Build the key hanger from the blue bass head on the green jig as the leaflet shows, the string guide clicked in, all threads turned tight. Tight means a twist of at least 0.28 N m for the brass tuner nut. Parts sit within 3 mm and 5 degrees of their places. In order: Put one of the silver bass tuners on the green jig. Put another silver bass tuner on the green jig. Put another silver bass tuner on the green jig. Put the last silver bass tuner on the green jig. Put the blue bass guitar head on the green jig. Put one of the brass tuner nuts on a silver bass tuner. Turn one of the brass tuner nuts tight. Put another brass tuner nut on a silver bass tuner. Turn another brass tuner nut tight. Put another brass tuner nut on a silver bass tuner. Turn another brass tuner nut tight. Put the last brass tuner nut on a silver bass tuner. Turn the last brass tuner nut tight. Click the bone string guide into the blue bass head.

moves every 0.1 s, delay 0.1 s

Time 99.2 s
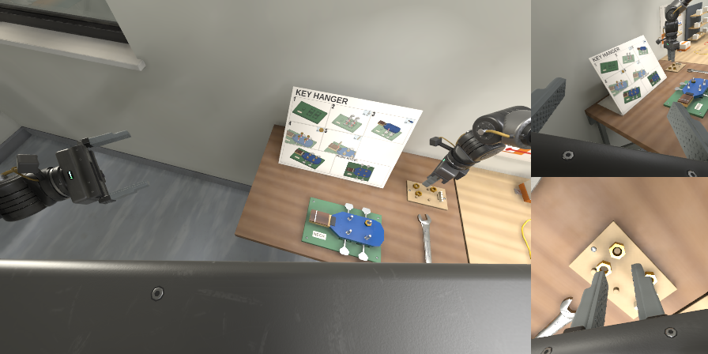C560 R648672343500600500573500569027e641564295 L430599318588507546540539417110e353595222

hold
hold
R500500501
hold
hold
hold
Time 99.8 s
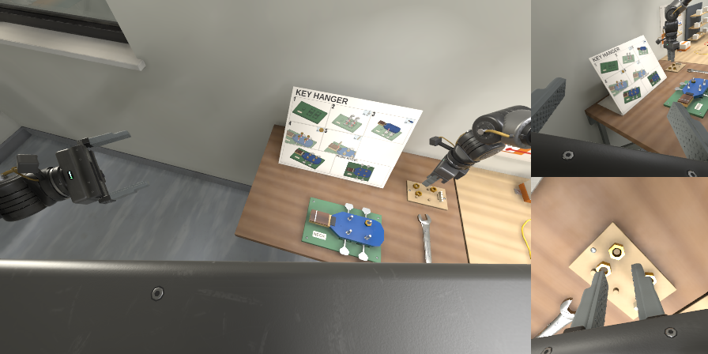C560 R648672344500600500573500569027e641564295 L430599318588507546540539417110e353595222

R505487499500496500500
R513476497500492500500
R530479492500489500500
R541495488499488500500
R536513491499490500500
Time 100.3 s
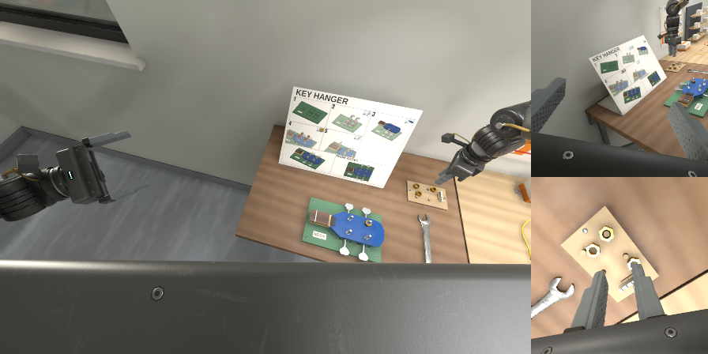C560 R656665342500600500564500577027e643560293 L430599318588507546540539417110e354595222

R521525496500492500500
R508520499
hold
hold
hold
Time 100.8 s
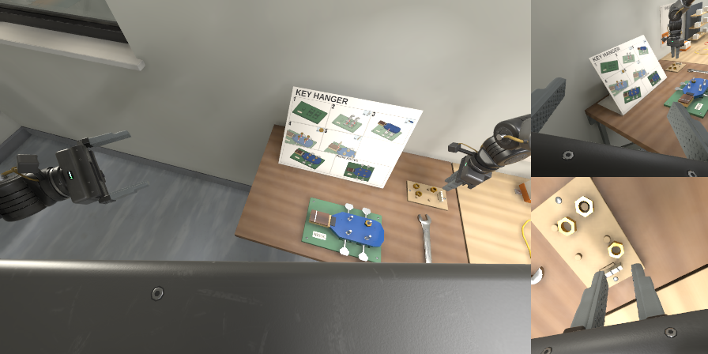C560 R664672340500600500557500582027e641565294 L430599318588507546540539417110e353595222

hold
R496512502
R493522505
R493525505
R496520503
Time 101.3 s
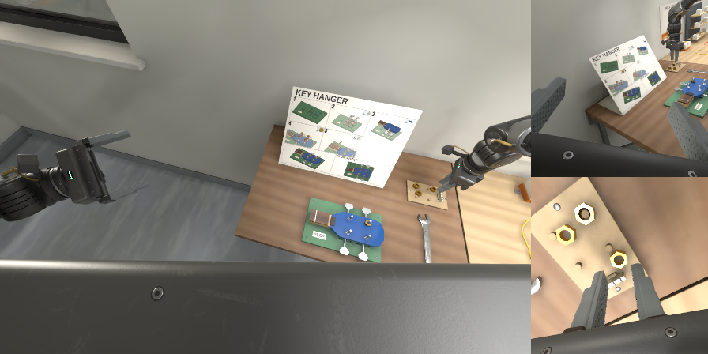C560 R662678341500600500557500582027e639569296 L430599318588507546540539417110e353595222

R498517500
R499514499
R501508500
hold
R500500500
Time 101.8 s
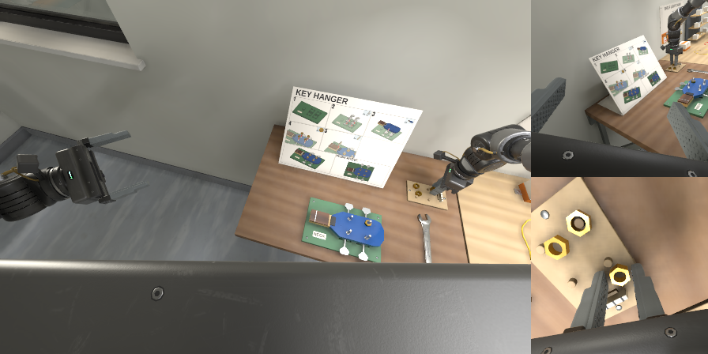C560 R662685341500600500557500582027e635576298 L430599318588507546540539417110e353595222

R499500500500500500473
hold
hold
hold
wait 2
R500484500500498500500
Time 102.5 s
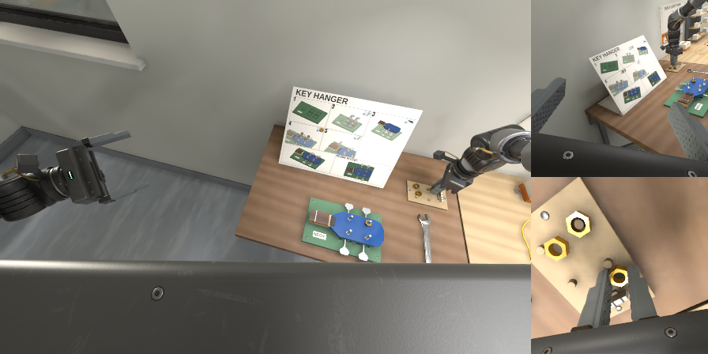C560 R661685341500600500557500582018e635576298 L430599318588507546540539417110e353595222

R500469500500495500500
R499457499500492500500
R495457496499491500500
R483463489499488500500
R470472482499486500500
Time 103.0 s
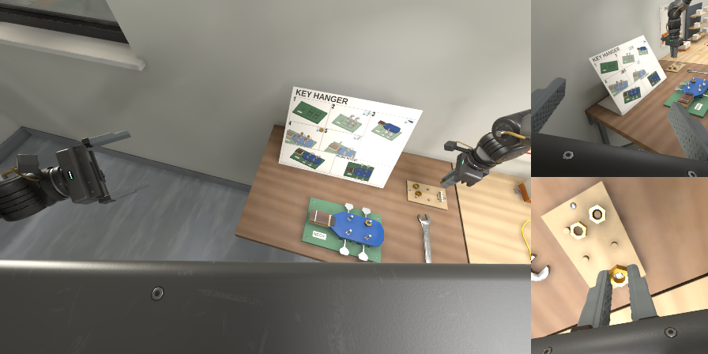C560 R660668341500600500547500588018e642563294 L430599318588507546540539417110e353595222

R460485475500485500500
R454494472500485501500
R452500471499486501500
R452500472499486501500e508506483
R452500472500486501500e506508487
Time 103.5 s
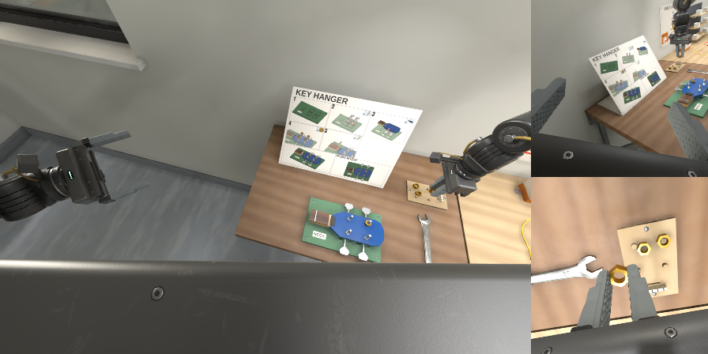C560 R638662327501600500522500597018e650554282 L430599318588507546540539417110e353595222

R452500471500486500500
R452500471500486500500
R452500471499486501500
R453500472499486501500
R452501472500485500500
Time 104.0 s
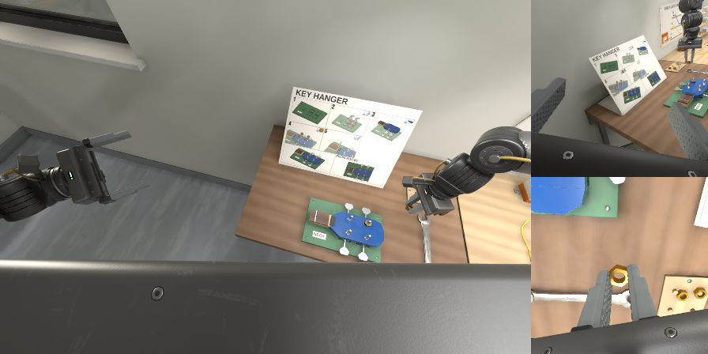C560 R614662313500600500497500600018e651557279 L430599318588507546540539417110e354595222

R452501471500486500500
R453500472499486501500e483507528
R454501473499486501500
R458503475500487500500
R470511481500489500500
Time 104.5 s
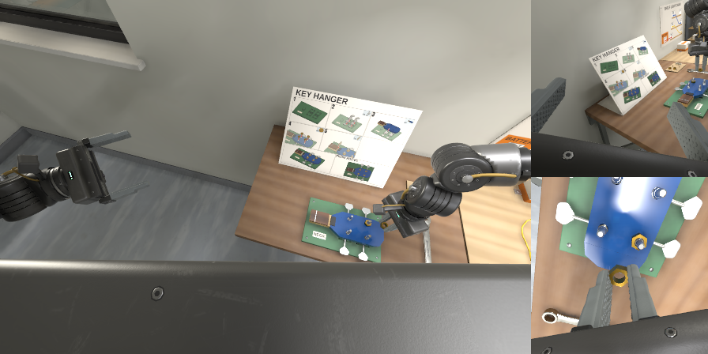C560 R590663298500600500472500596018e644561291 L430599318588507546540539417110e353595222

R483516489499492500500
R494513495499496501500
hold
hold
hold
